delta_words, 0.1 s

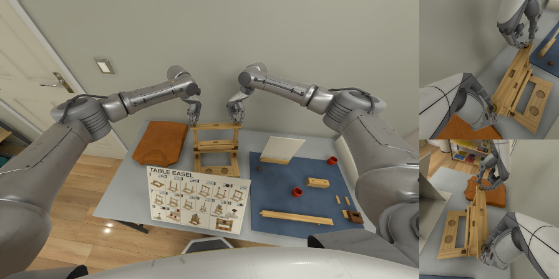R 140 548 557, 25 90 -35, -82 39 42, 9, tips 15 32 134, 16 68 136, 7 47 80, -11 43 71. L -79 549 544, -9 88 -47, -41 -46 -79, 10, tips 16 -32 134, 16 -69 135, 7 -47 80, -11 -43 71. Base. Camera 824, 0 79 62, 100 0 0

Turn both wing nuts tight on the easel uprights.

R right 1 down 1 away 1 tipnear 1 cw 30 tipright 5 close 1t500500500i500500500m500500499r500500500 L right 1 tipaway 3 cw 30 tipright 6 close 1t500500500i500501500m500500500r500500500 B500500500
